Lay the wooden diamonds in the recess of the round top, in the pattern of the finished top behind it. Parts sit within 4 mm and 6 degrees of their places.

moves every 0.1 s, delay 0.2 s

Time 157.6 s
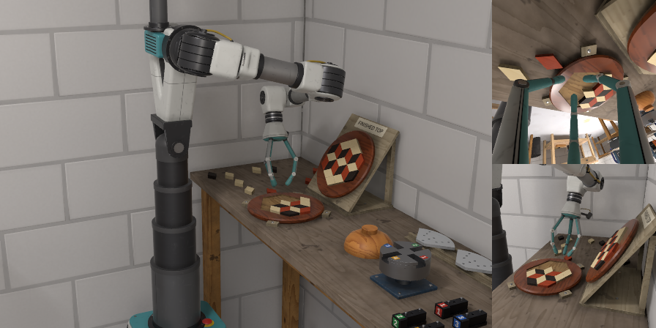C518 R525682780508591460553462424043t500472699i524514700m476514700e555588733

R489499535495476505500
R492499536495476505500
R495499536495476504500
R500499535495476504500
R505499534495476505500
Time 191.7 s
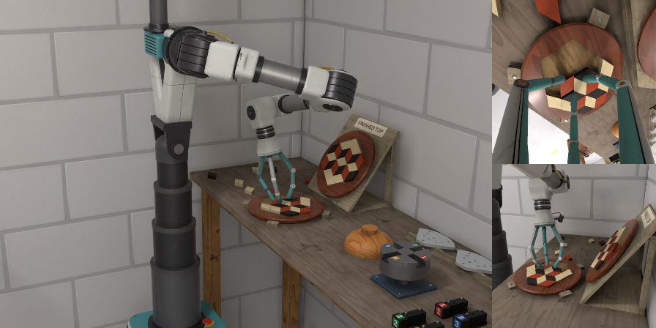C518 R526687756523596484578472443042t500472699i524514699m477513699e558587700

R500499499
hold
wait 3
R498498502
R497496504
R497491504t500501500
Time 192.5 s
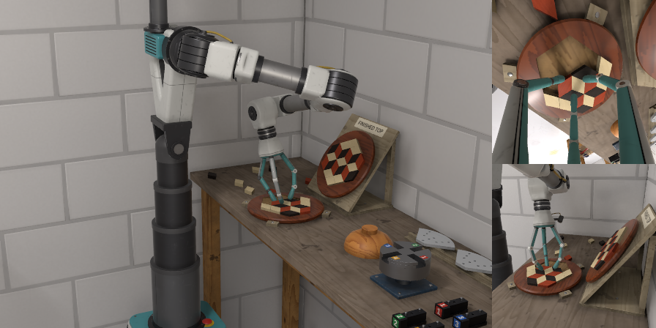C518 R527687755523596484578472443042t500471699i524514699m477513699e559587699

R497486505
R494485509500501501500
R489487516501502502500
R482491527503504504500
R476495537505505506500
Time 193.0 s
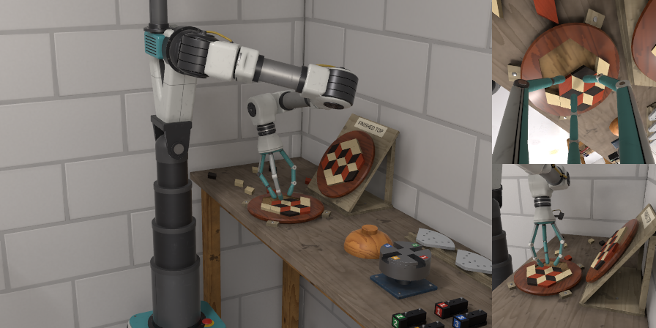C518 R526684757523596484577472443042t500472699i524514699m477513699e559586700

R470497545506506507500
R468498549507506507500e496513532
R466499552507507508500e495514533
R466499552507507508500
R467499551507507508500
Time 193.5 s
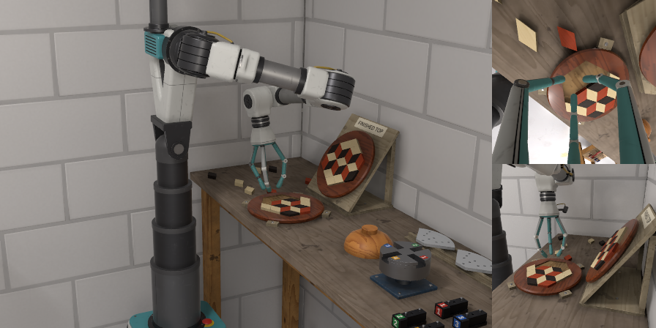C518 R517682771514598489575482437042t500472699i524514699m477513699e558589711

R468500548507506507500
R472501542507505507500
R477503534505504505500
R485505522504503504500
R491507512
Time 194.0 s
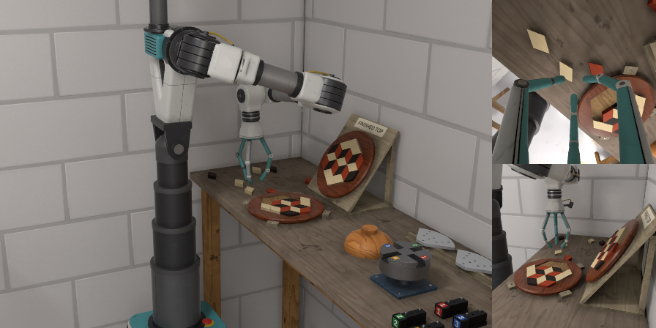C518 R503682791503600497570495429042t500472699i524514699m477513699e554596725

R496507505
hold
hold
R499501500
R499500500
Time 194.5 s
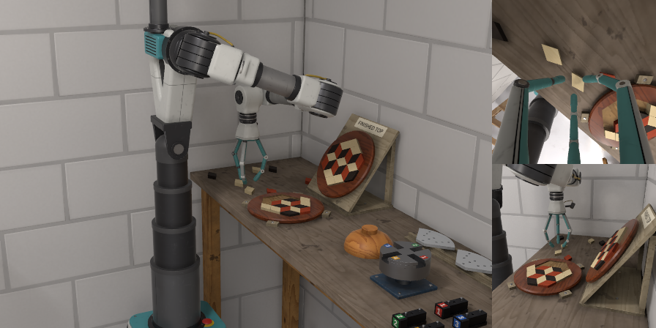C518 R499685797500600500569500427042t500472699i524514699m477513699e553599727

hold
hold
R498509500
R498518499
R498522499
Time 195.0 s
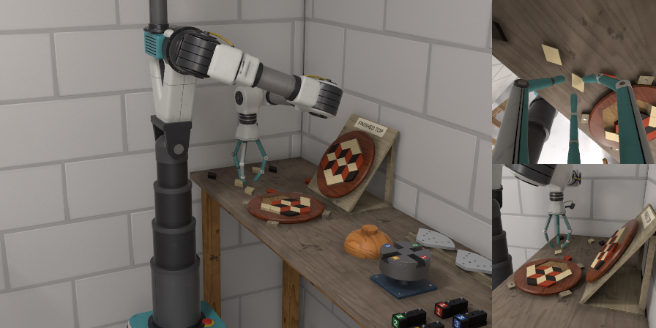C518 R499685797500600500569501427042t500472699i524514699m477513699e553599727

R499518499
R498511500
R499506500
hold
hold
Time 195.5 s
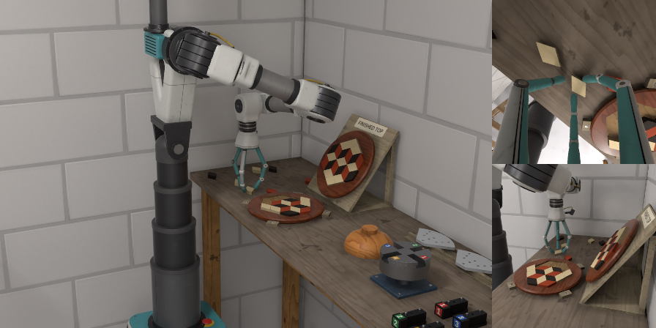C518 R499692797499600500569501427042t500472699i524514699m477513699e551602727

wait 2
Rt500505500i496498500m503498500
hold
Rm503498500
Rt500502499i496498499m504498499
R499495501t500502499i496497499m505498499
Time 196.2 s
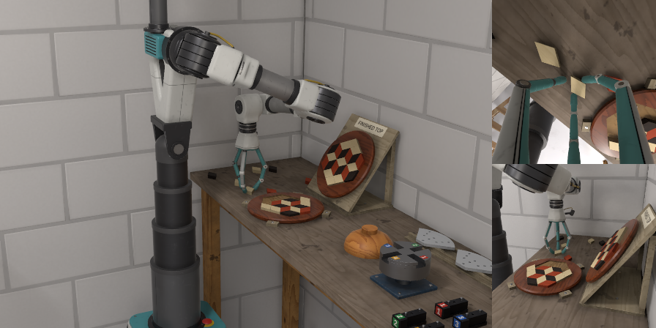C518 R499693797500600500569500427036t500476699i521512699m478512699e551603726

R499489501t500503499i495497499m505498499
R500480500i495498499
R501473498500499499500
R510472491500497500500t500497501i499502500m501501500
R525477480500495500500m501501501
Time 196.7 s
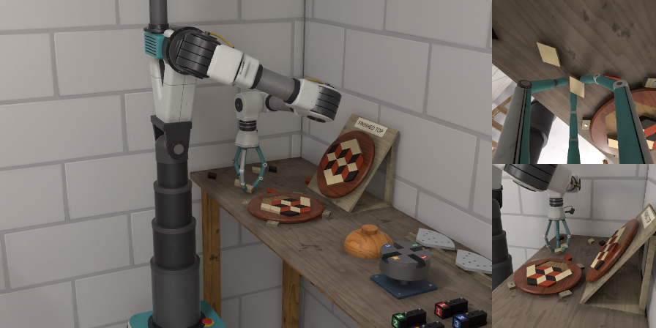C518 R499691797500600500569500427031t500480698i520510699m480510699e552601727

R539485469499493500500
R548491461499492500500
R551494459500491500500m503500500
R550496459500491500500i498500500
R546497463500492500500m503500499
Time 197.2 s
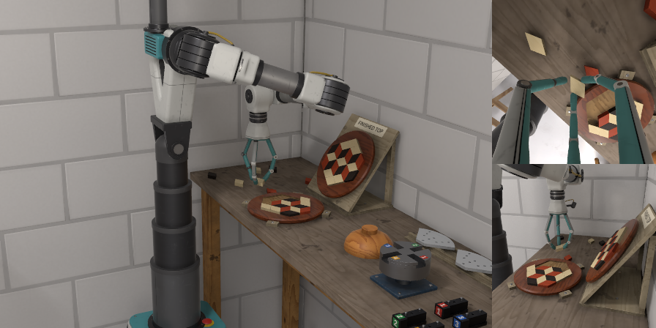C518 R510682788500600500574500432034t500477699i520512699m479511700e557594714

R539499469500493500500m503500499
R529502477499495499500m503500499
R517505487i497499500m503500499
R508506494500498499500
R503505498m503499499
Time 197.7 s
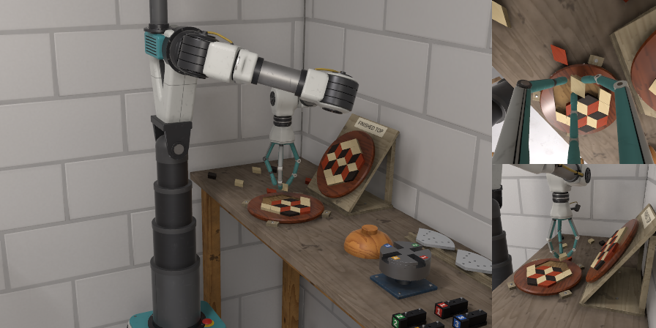C518 R528682774499600500580501440034t500477699i521512700m480512700e558587693

R500503500i496499499
Rm504499499
Ri495499499
hold
Ri495499499
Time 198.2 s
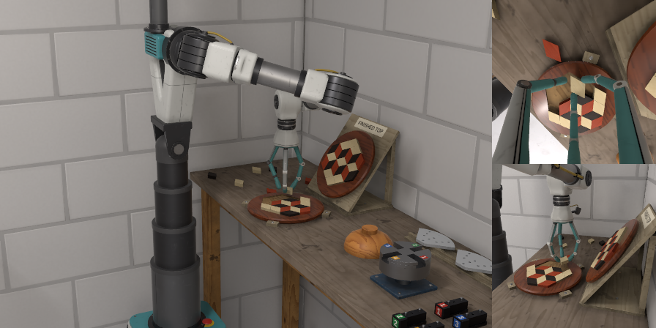C518 R531684772500600500581500442034t500477699i521512700m480512699e557588691

hold
R499500500
R499502499500500501500i495499498
R499505499
R499506499501501501500
R498507499i495499499m505499500
R498506499
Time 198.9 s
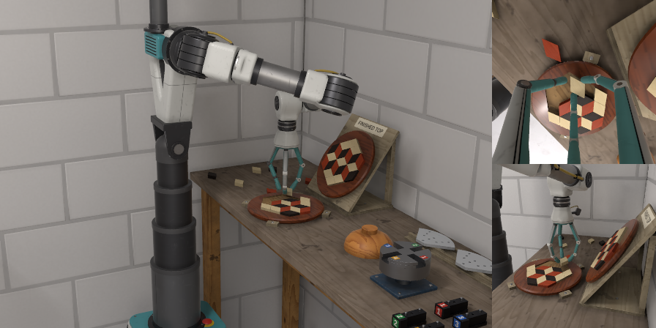C518 R531685772499600500581501442033t500477699i520511699m480511699e557588691

R498506498
R499506499m506499499
R499506500m506499498
R499504500i494499499
hold
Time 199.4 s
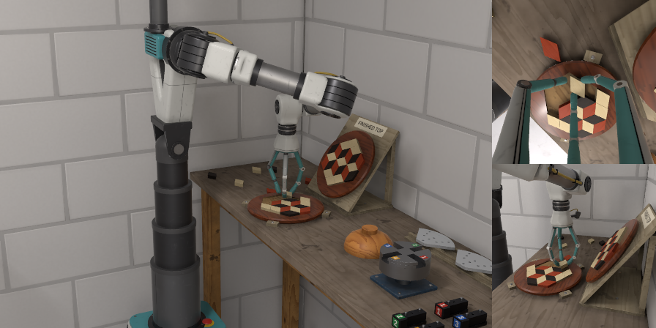C518 R531688772499600501581502441033t500477699i520511699m480511700e557590690

hold
hold
Rt500497501i497501499m503501499
Rt500495501i499502499m500503499
Rt500495500i500503499m499503498
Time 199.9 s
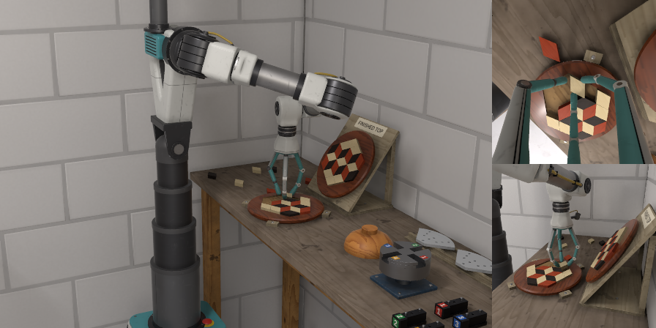C518 R531689772499600501581502441033t500477699i520511700m480511700e556590690

hold
Ri500502499m499501499
Ri501501500m498500501
R499499501499500500500m498500501
R498498501496500496500i502500501m498499501
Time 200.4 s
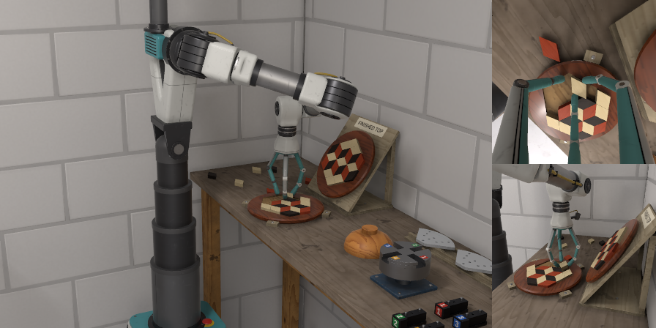C518 R531689771499600501581502441041t500472699i521514698m478515698e556590690

R498497501493500491500i502499501
R498496500491500487500
R499496498490500486500e505494535
R500496496490500485500
R502496494490500486500
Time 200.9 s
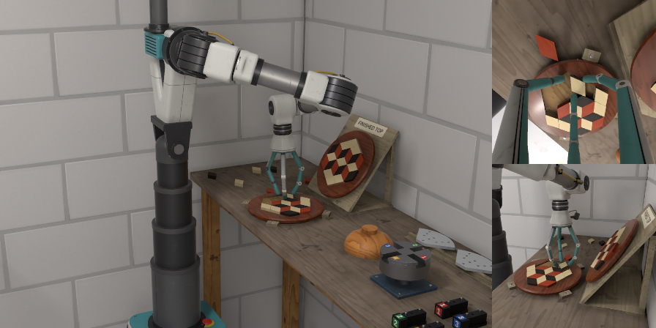C518 R531688771508600494580490442043t500472699i524514700m476514699e557590696

R507497493493500489500
R512498492
R514499491
R515499491499500499500
R512499493
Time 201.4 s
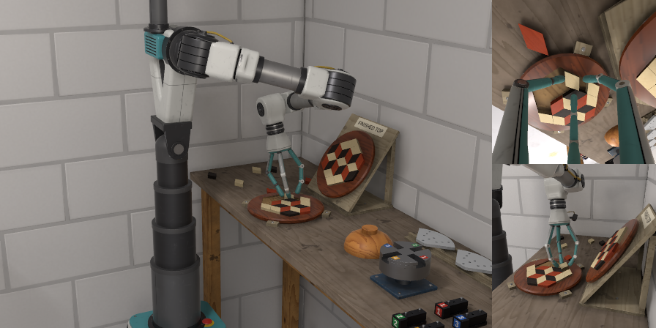C518 R535687768523596484578472443043t500472699i524514700m476514699e559588706

R510499495
R506499497
hold
hold
hold
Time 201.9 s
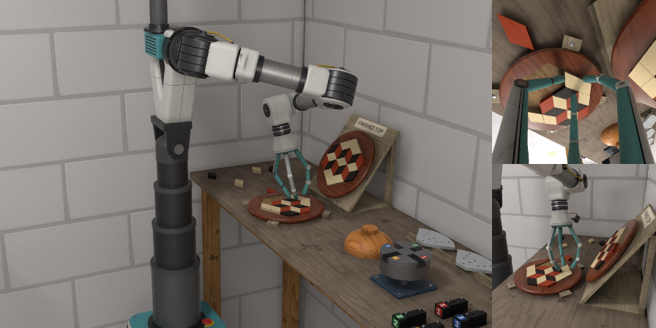C518 R539687765523596484578472444043t500472699i524514700m476514699e559586702

R497498501t500501500
R496496501
R495490501
R496486502
R497485508500500501500
R498487518501501502500
R499491533503501504500
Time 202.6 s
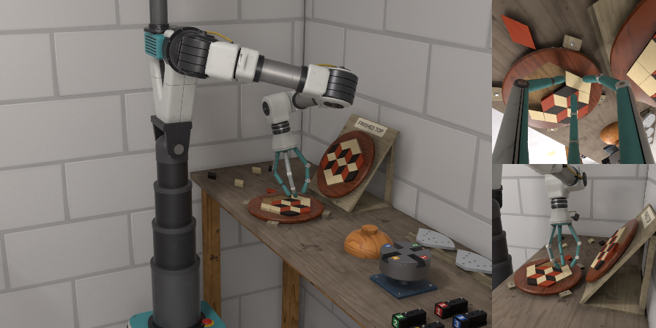C518 R539685765523596484578472444043t500472699i524514700m476514699e559585702

R500494545504502505500
R499497554505502506500
R498498559505502506500
R502499561505502507500
R509499561506502507500
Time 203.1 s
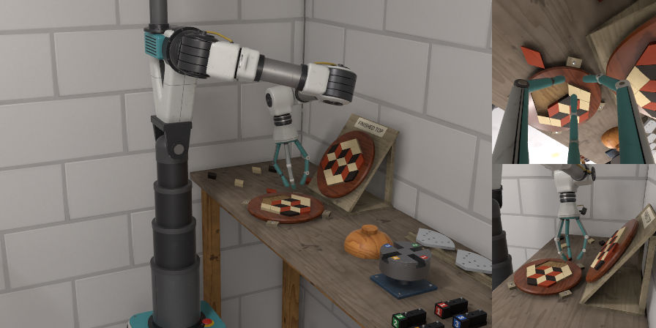C518 R538682778518598487578478441043t500472699i524514700m476514699e559586710

R519499558506502507500
R527499555506502506500
R531499552506502506500
R531500549506502506500
R527502542505502505500
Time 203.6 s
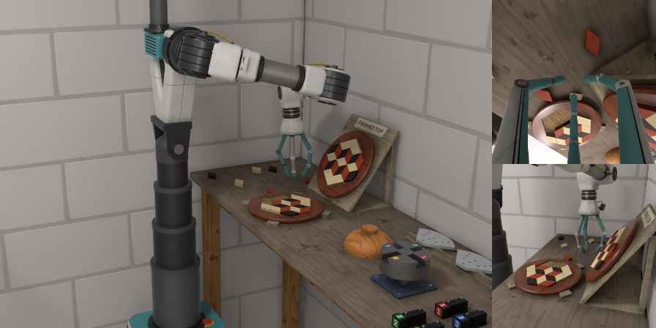C518 R542682802508599493578490438042t500472699i524514700m476514699e557589723

R521504534505501504500
R513505522
R507507512
R502506506
R500504502
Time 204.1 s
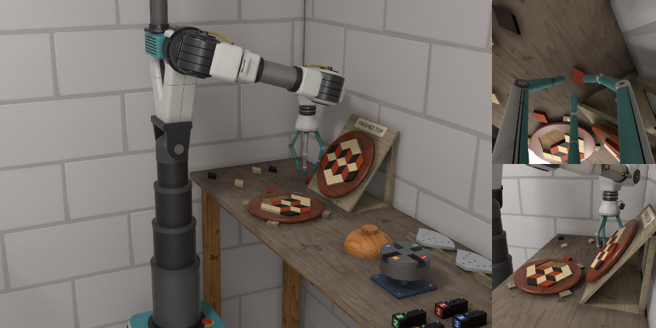C518 R552683818500600499577499436042t500472699i524514700m476514699e554591732

hold
hold
hold
R499510501500501500500
R499519502
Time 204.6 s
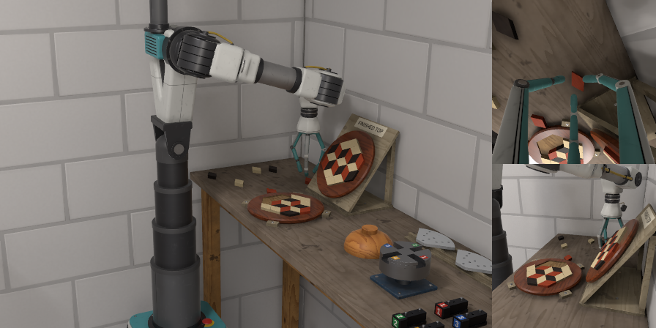C518 R553685820500600500577500436042t500472699i524514700m476514699e553592733

R498522502
R499518501
R498511500
hold
hold
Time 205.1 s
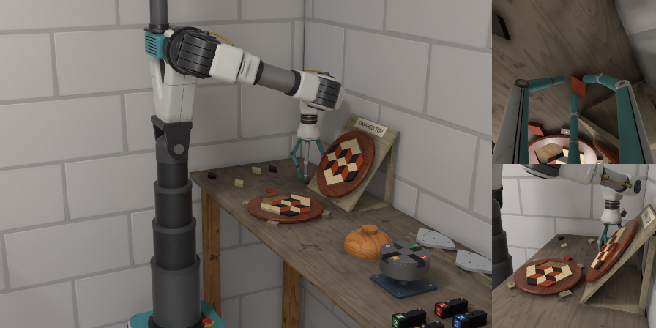C518 R553692820500600500576500435042t500472699i524514700m476514699e552595734

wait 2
Rt500505500i496497500m504498500
hold
Rm504498500
Rt500503499i495498498m504498499
R499495500t500503499i494498498m505498499
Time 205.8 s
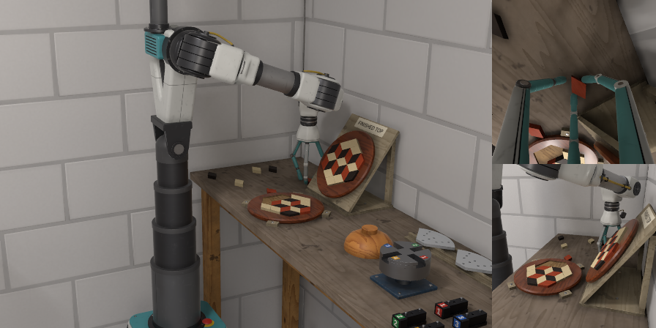C518 R553693820500600500576500435036t500476699i521512700m478512699e552596734

R499489501t500499500i499500500m502499500
R498480500500501500500t500498501
R497472498500502500500
R490472491500507500500i498501500
R480477480499514500500m503500500
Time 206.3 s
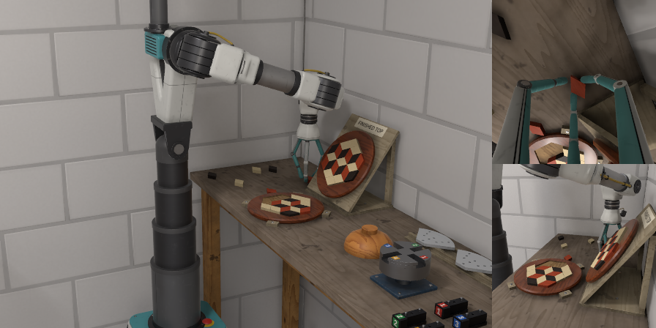C518 R553690821500600500576500435034t500478699i521511700m479511700e552595734

R470485471499520500500i497500500
R463491464499523500500
R459495462500525500500
R458497460500526500500i497499499
R462498458500526500500
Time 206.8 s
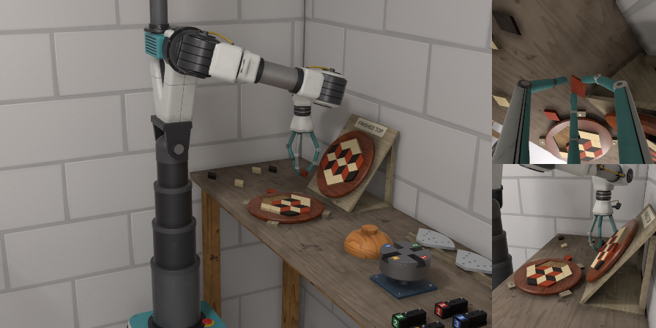C518 R545682813500600500563500422034t500477700i521512700m480511700e556592726

R467498454499526501500i496499499m503500499
R474498450499526501500m504500499
R480498447499526501500i496499499
R485498447499525500500
R487498447499525500500
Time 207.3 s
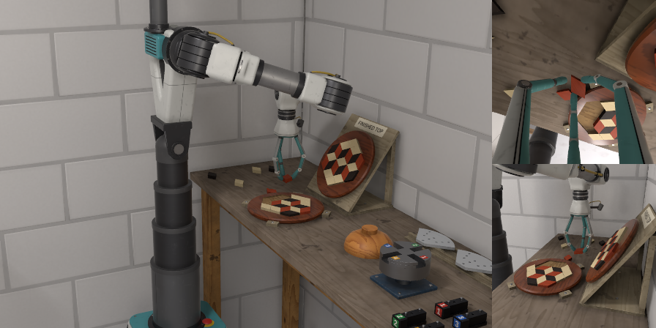C518 R531681795500600500531500405034t500477700i520512700m480512700e557593711

R488498452500523500500m504499499
R489500459500519500500
R491502470499514501500i495499498
R494505482499508500500m505499499
R496506491499504500500
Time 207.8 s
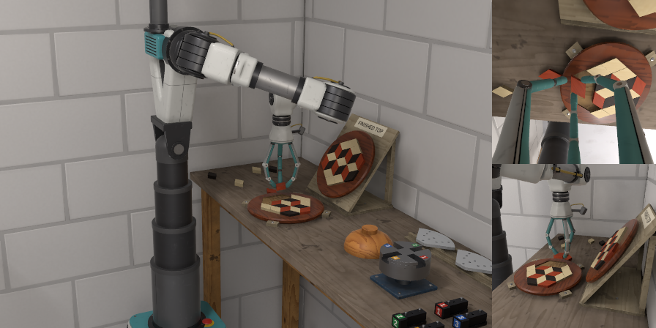C518 R527681774500600501498501400034t500477700i520511700m480512700e556594691

R498506496
hold
R499501500
hold
Rm506499498
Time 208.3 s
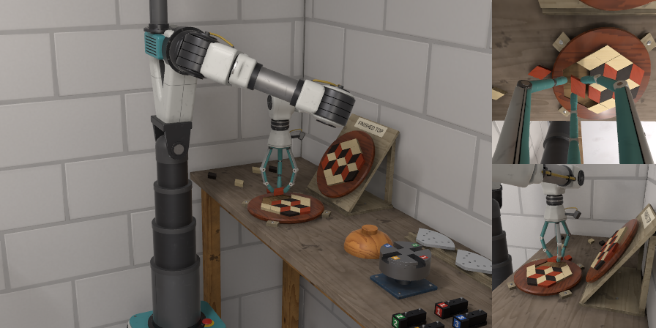C518 R525684769500600500491500400033t500477700i520511699m480511700e554595687

Ri495500499
hold
hold
R500503501501501501500i494499500
R501507501
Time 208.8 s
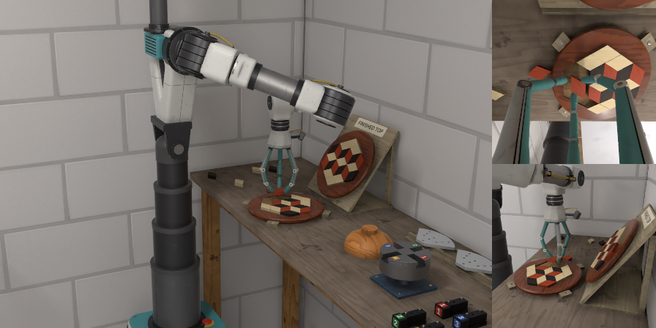C518 R525684769500600500491500400033t500477700i520511699m480511699e554595687

R501511501
R500512501
R499511501
R498508501i493499498
Rm506500499
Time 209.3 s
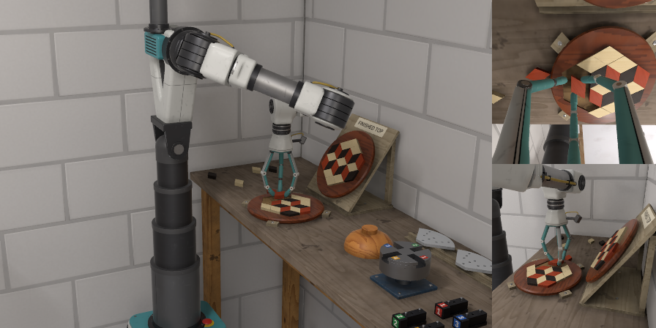C518 R526687770499600501490501400033t500477700i520511700m480511699e554597687

hold
R499500501
hold
hold
Ri493500498m507499499
Rt500495500i498503498m502502500
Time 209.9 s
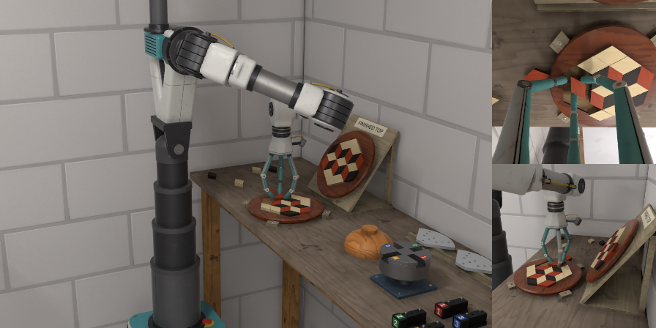C518 R526689770499600501490501400033t500477700i520511700m480512699e553598687

Ri499503498m501502499
Ri500502498m501502499
R499499500i500501499m500501499
R498498500501500498500i501501500
R497497499503500493500m499500500
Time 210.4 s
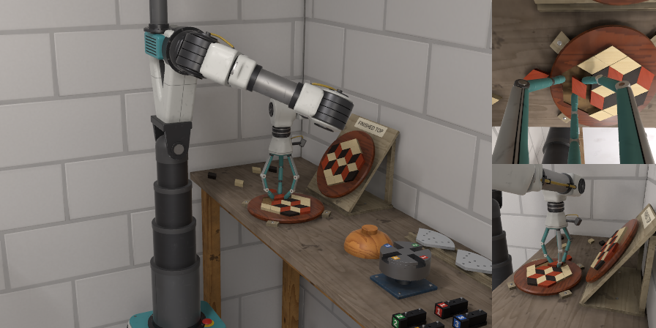C518 R526689770499600501490501400039t500472700i521514698m479514699e553598687

R495496499505500488500i501500501e500496496
R494496499506500485500i502499501m498500500
R494496499506500484500i502499501
R494496499506500484500
R498496499506500486500
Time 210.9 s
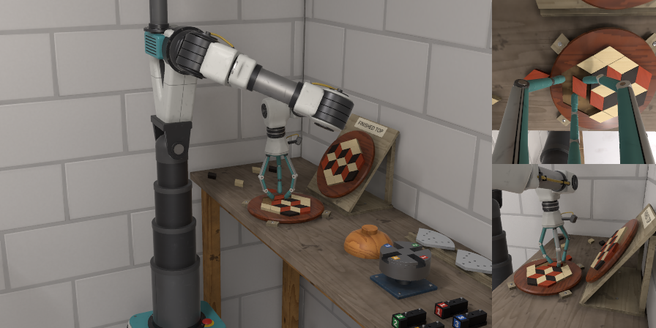C518 R526688769509599505490506401041t500472700i523515699m478514699e553597686

R505497498m499500500
R510498497
R513499496
R512499497
R510499498
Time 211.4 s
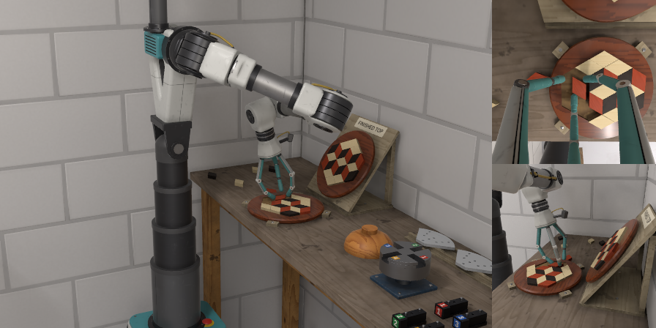C518 R527687769525596512492514401043t500472700i524514699m476514699e553598686

R507499499
R504499499
hold
R500499500
hold
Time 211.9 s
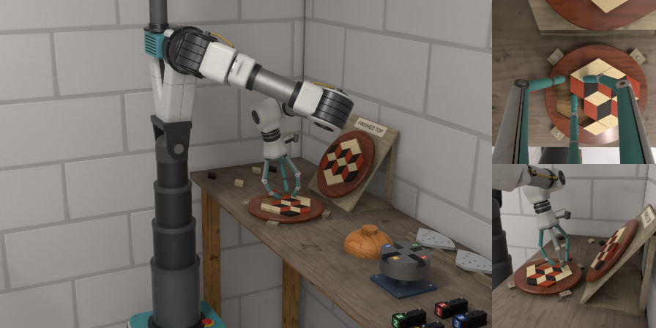C518 R532687768526596512492515401043t500472700i524514699m476514699e553596683

hold
R497498501
R495496501
R495491501
R494486502
R492484507499500501500
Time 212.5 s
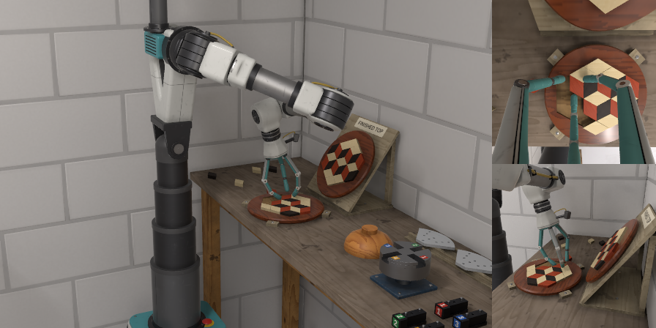C518 R531687768526596512492515401043t500472700i524514699m476514699e553596683

R487486515499500502500
R479491528498500504500e506504536
R471495539497500505500
R465497548496499507500
R462498552496499507500
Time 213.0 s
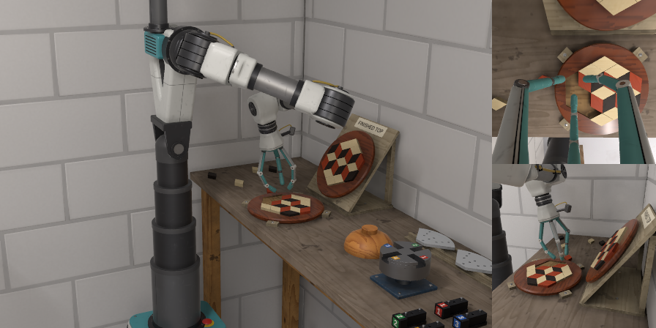C518 R527682773523597511492513401043t500472700i524514699m476514699e554596688

R460499553496499508500
R460499553497499508500
R459499554497499508500
R460499554497499508500
R460499553497499508500
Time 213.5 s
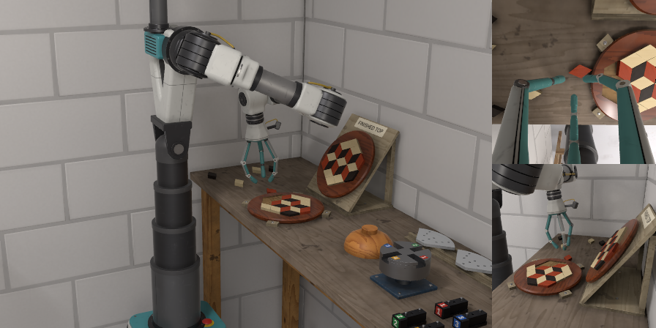C518 R511682793512599506492507401043t500472700i524514699m476514699e553603715

R462500550497499507500
R467501543497500506500
R473503535498500505500
R482505523
R490507512
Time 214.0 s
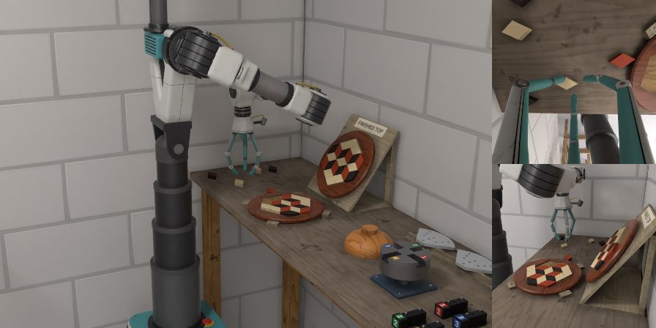C518 R496683813502600501493501400043t500472700i524514699m476514699e545608738

R495506505
R498505502
hold
hold
hold
